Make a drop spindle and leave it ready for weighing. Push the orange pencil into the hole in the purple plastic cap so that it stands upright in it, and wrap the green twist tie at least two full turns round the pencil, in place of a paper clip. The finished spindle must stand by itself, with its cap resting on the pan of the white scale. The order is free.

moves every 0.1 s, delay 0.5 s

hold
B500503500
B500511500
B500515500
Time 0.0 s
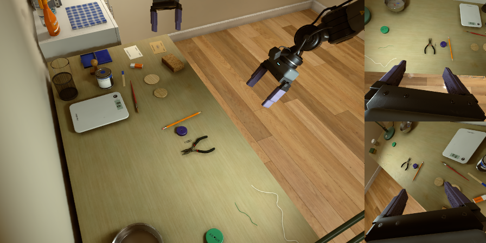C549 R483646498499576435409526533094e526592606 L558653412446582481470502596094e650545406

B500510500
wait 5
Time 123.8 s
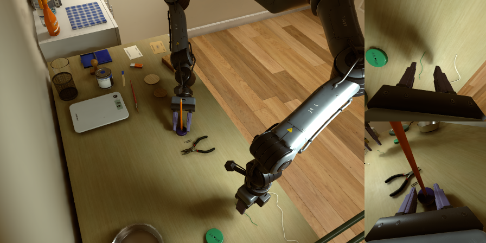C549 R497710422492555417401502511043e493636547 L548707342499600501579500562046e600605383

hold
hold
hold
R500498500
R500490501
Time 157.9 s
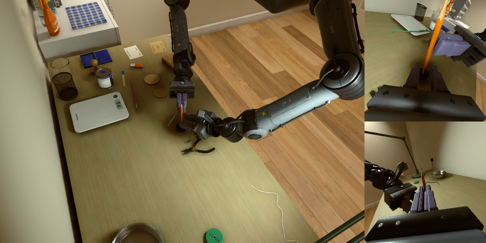C549 R497681423497500400400500503007e493641556 L499699426428542555552479583029e600611384

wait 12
L495499503500500500497
L491498505
L489498505
L490499504500501500500
L494499503
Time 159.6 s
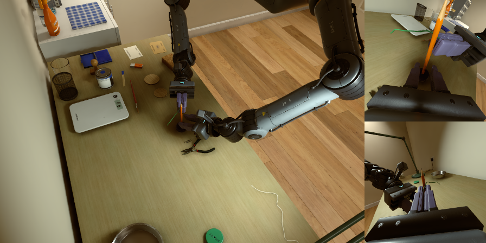C549 R497681423497500400400500503007e493641556 L499699426428542555552479583029e600611384

L498499501500500500497
L501500500
L501500499500500500497
hold
L500500500500500500497
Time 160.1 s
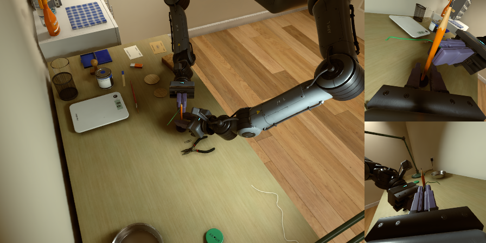C549 R497681423497500400400500503007e493641556 L494698428428542556552479583026e597612384

hold
L500500500500500500497
hold
L500500500500500500497
hold
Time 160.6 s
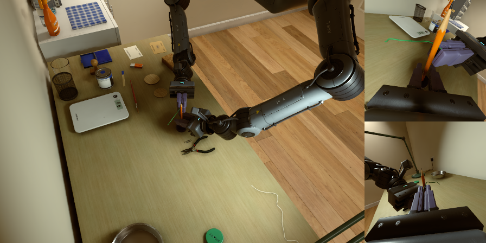C549 R497681423497500400400500503007e493641556 L495698428428542556552479583017e597612384

L500500500500500500497
hold
L500500500500500500497
hold
hold
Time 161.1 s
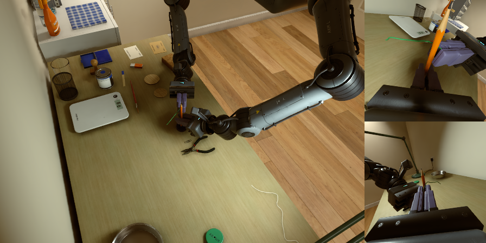C549 R497681423497500400400500503007e493641556 L495698428428542556552479583011e597612384

hold
hold
hold
hold
hold
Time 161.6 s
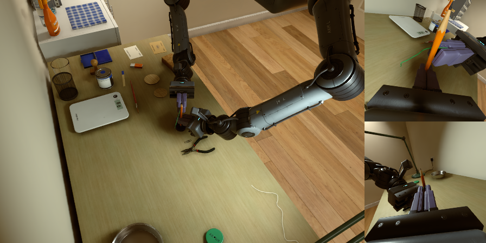C549 R497681423497500400400500503007e493641556 L495698428428542556552479583006e597612384

hold
hold
hold
hold
hold
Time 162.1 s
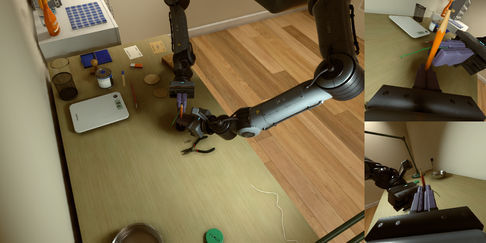C549 R497681423497500400400500503007e493641556 L495698428428542556552479583006e597612384

hold
hold
hold
hold
hold
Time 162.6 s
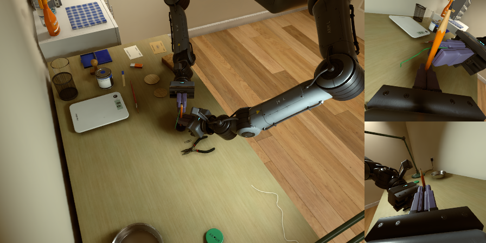C549 R497681423497500400400500503007e493641556 L495698428428542556552479583006e597612384

hold
hold
hold
hold
hold
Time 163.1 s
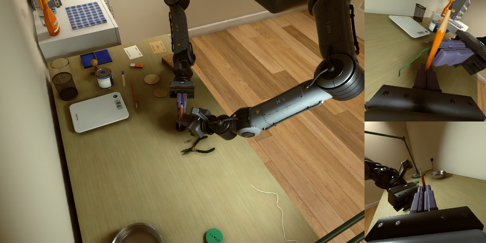C549 R497681423497500400400500503007e493641556 L495698428428542556552479583006e597612384

hold
hold
hold
hold
hold
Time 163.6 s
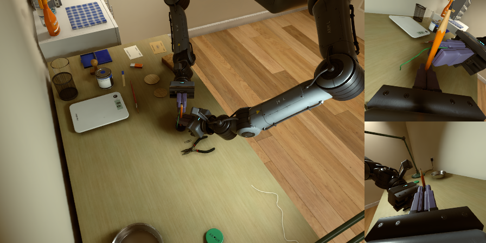C549 R497681423497500400400500503007e493641556 L495698428428542556552479583006e597612384

hold
hold
hold
hold
hold
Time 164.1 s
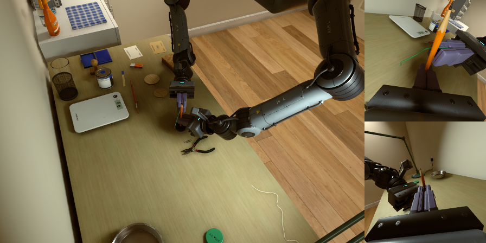C549 R497681423497500400400500503007e493641556 L495698428428542556552479583006e597612384

hold
hold
hold
hold
hold
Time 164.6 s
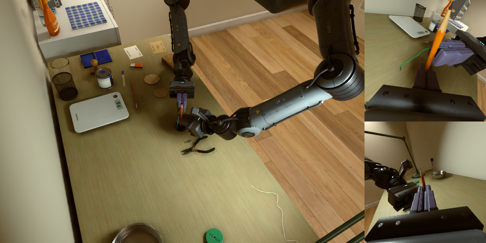C549 R497681423497500400400500503007e493641556 L495698428428542556552479583006e597612384

hold
hold
hold
hold
hold
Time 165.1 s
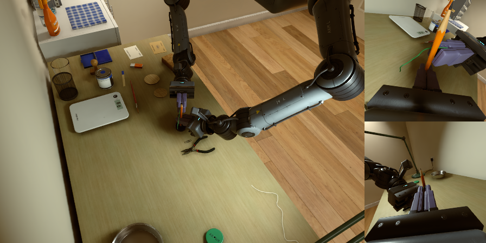C549 R497681423497500400400500503007e493641556 L495698428428542556552479583006e597612384

hold
hold
hold
hold
hold
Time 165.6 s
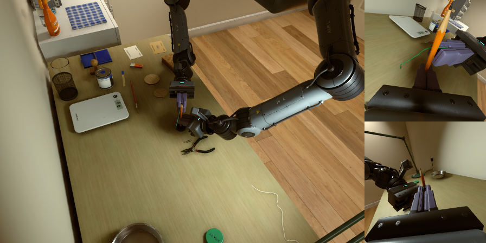C549 R497681423497500400400500503007e493641556 L495698428428542556552479583006e597612384

hold
hold
hold
hold
hold
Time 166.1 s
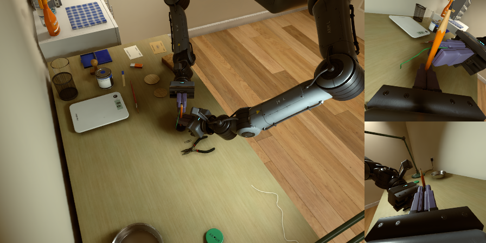C549 R497681423497500400400500503007e493641556 L495698428428542556552479583006e597612384

hold
hold
hold
hold
hold
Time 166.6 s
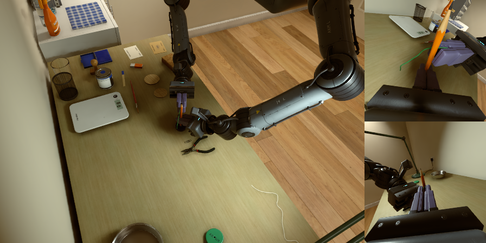C549 R497681423497500400400500503007e493641556 L495698428428542556552479583006e597612384

hold
hold
hold
hold
hold
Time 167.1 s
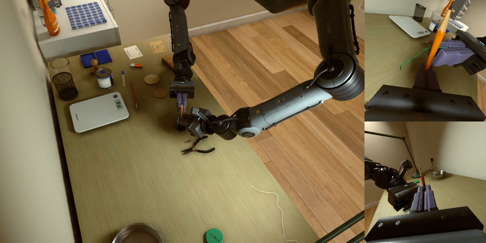C549 R497681423497500400400500503007e493641556 L495698428428542556552479583006e597612384

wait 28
R500500500501500500509
R500500500503500500500
R500500500506500500500
R500499501509500500500
R500499501510499500500
R500499502510499499500
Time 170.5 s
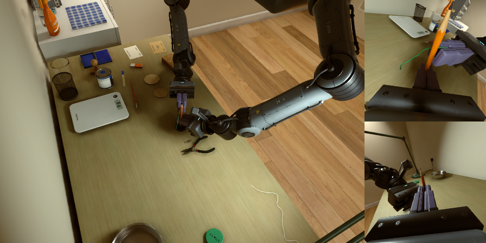C549 R497681423497500400400500503007e492641556 L495698428428542556552479583006e597612384

R500499505507500499497
R500498508504500500500
R499498511
R496497513501500500509
R497497509500500500497
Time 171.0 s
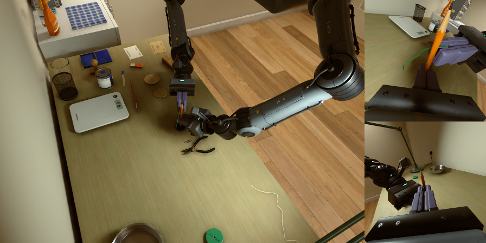C549 R497681423498515401400500502006e487634558 L495698428428541556552479583006e597612384

R498499505
R500500501
hold
R500500500
hold
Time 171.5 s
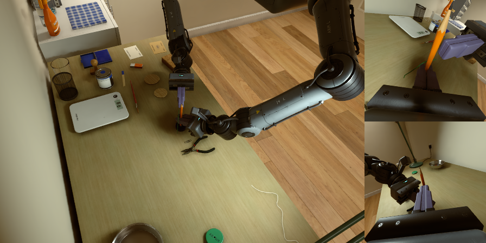C549 R496679429497521402400500503000e483631563 L495698428428542556552479583006e597612384

hold
hold
hold
hold
hold
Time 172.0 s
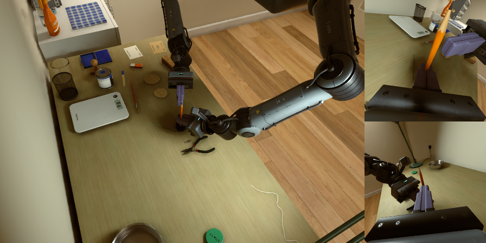C549 R496679429498521402400500503000e483631563 L495698428428542556552479583006e597612384

hold
hold
hold
hold
hold
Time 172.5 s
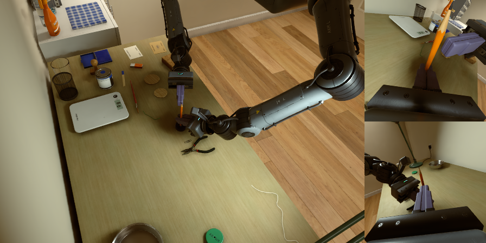C549 R496679429498521402400500503000e483631563 L495698428428542556552479583006e597612384

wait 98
R506501505494505501538 L502497501497502500500
R513503510489509501500 L505495502493505500500
R517505512487511501500 L509498504490507500500
R514504511487511501500 L509501504488508500500
R508502507492507501500 L508502504487508499500
R502500501 L507502503488508499500
R497500492 L503502502493505500500
R496500484 L501503501497502500500
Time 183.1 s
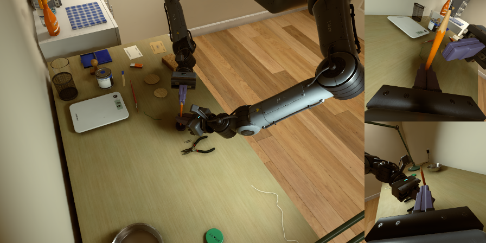C549 R500680432489510401401500511000e490640565 L496697429431546556556485581006e597608383

R498500481 L501503500
R498500483 L500502499
R498500490
R499500496
hold
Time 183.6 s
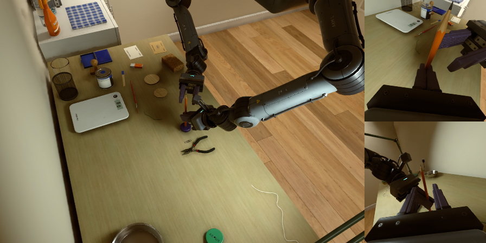C549 R502681432480500402402500520038e495646562 L499698431438556555566500575006e597605383

hold
hold
hold
hold
hold
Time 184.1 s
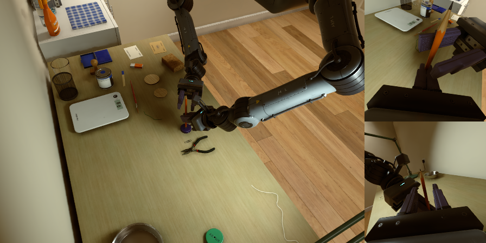C549 R501681426480500402402500520038e497646558 L500699430438557554566500575006e597605383

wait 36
L500500501500500500524
hold
hold
hold
hold
hold
hold
hold
hold
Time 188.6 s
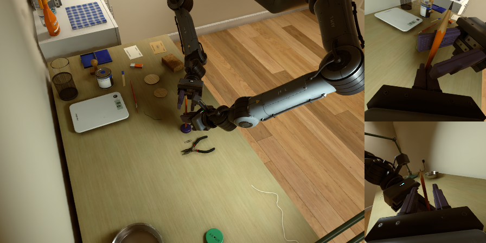C549 R501681426480500402402500520038e497646558 L500699431438557554566500575021e597605383

hold
hold
hold
L510503493500498500532
R500500499500499501500 L518506487500495500500
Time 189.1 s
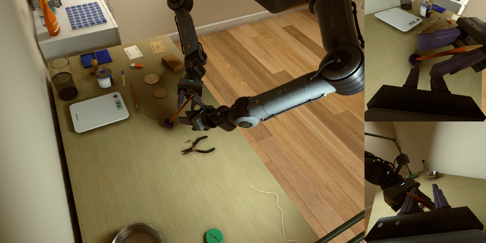C549 R501681426480500402402500520038e497646558 L500699431438557554566500575030e597605383

R501500499501497505500 L515507491500490500500
R501499499502494509500 L506506498500485500500
R500498499503492511500 L500506502500483500500
R501499499504492512500 L500506501500483500500
R502499498504492511500 L502506501500483500500
R503499498503492511500 L502505501500484499500
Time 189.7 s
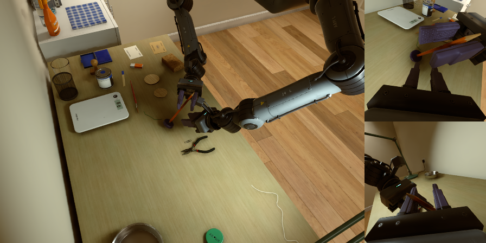C549 R501681426482500402402498518038e496645558 L505700427435557551562500579040e602605383

R502498499503492511500 L501503501500490500500
R502499499504492511500
R502499498504492511500
R503500498503492511500
R503500499503492512500
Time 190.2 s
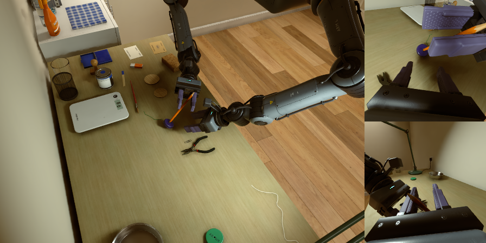C549 R502680425496504400403477503038e490637557 L506704428423557528534500594062e605610384

R502500500503493511500
R501499500502496506500
R500500500501498502500
hold
R500500500
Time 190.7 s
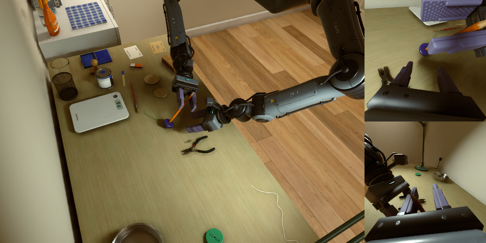C549 R503680424509511401411456487038e485629554 L506704428421557523528500596062e606610384

R500499500500500500497
hold
R500500500500501500496
hold
R500500500500500500497
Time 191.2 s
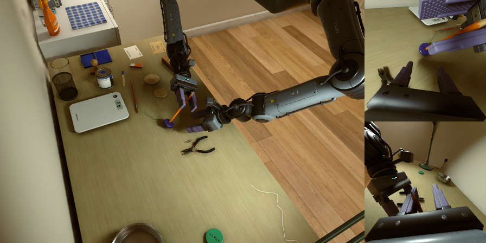C549 R504680424514515402416450480038e484626553 L506704428421557523528500596062e606610384

hold
R500500500500500500497
hold
R500500500500500500497
hold
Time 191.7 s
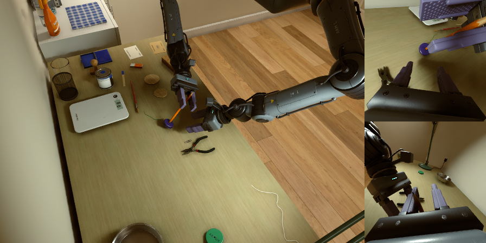C549 R504680424513515402416449481031e484626553 L506704428421557523528500596062e606610384

R500500500500500500497
hold
R500500500500500500497
hold
R500500500500500500497
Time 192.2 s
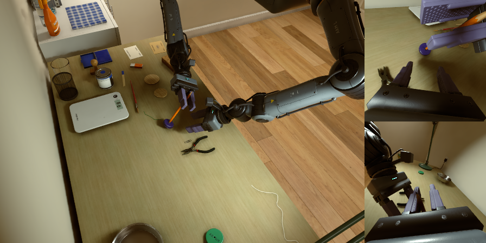C549 R504680424513515402416449481025e484626553 L506704428421557523528500596062e606610384

hold
R500500500500500500497
hold
R500500500500500500497
hold
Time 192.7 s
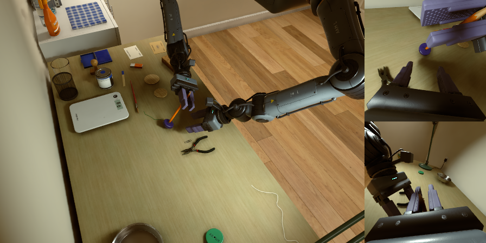C549 R504680424513515402416449481016e484626553 L506704428421557523528500596062e606610384

hold
hold
hold
hold
hold
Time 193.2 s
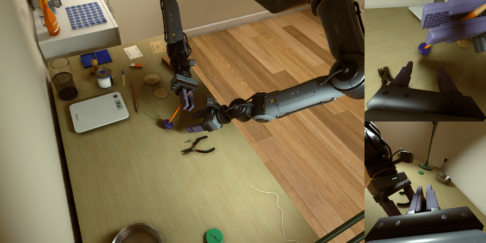C549 R504680424513515402416449481012e484626553 L506704428421557523528500596062e606610384

R500500500500500500497
R500500500500500500509
hold
hold
hold
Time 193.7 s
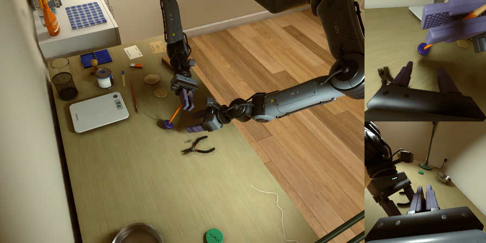C549 R504680424513515402416449481011e484626553 L506704428421557523528500596062e606610384

hold
hold
hold
hold
hold
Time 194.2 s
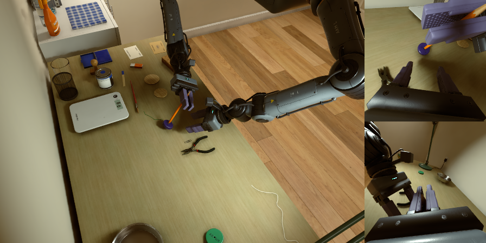C549 R504680424513515402416449481011e484626553 L506704428421557523528500596062e606610384

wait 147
R500497498500502498508
R499495496500504495500
R499494493501507492500e502502497
R498494491501511489500e504505497
R496495491500512487500
R496497493500512487500
R495497493501513487500
R495498493501513487500
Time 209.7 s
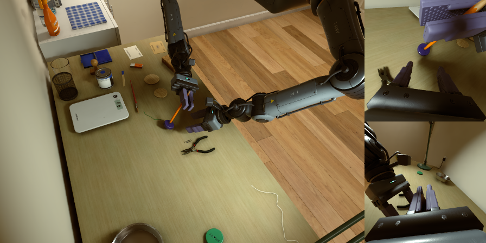C549 R503678422508515401411456486011e484627553 L506704428421557523528500596062e606610384

R495500494501512487500
R494501496501512487500
R494503498501512489500
R495503498500510490500
R497503498500506493500
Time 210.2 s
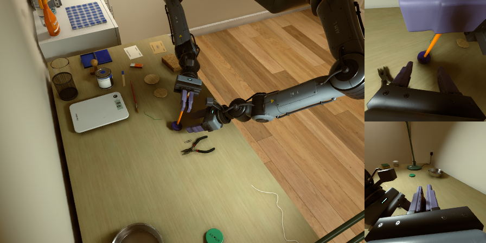C549 R501676418488516402402480508011e488633552 L506704428421557523528500596062e606610384

R499503500500503497500
R499502500
R500502500
hold
hold
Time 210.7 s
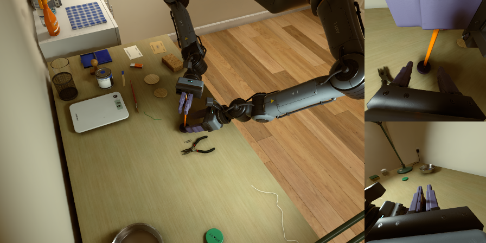C549 R498677416474521406404499526011e493638551 L506704428421557523528500596062e606610384

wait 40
L491507502500500499497
L483513504e477509503
L484514505
L491513503
L497509501500499500497
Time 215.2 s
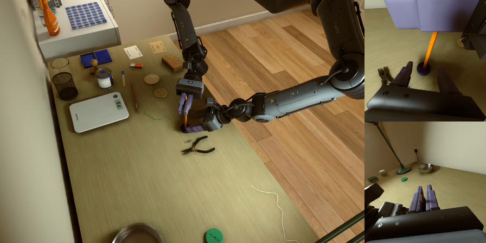C549 R498678416473521406404500528011e493639550 L506704428421557523528500596062e606610384

hold
L500500501500500500500
L500499500500500500497
hold
L500500500500500500497
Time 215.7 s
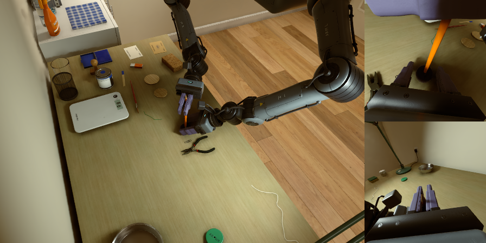C549 R498678416473521406404500528011e493639550 L499711429421558523528500596056e597615385

hold
L500500501500500500497
hold
L500500500500500500497
hold
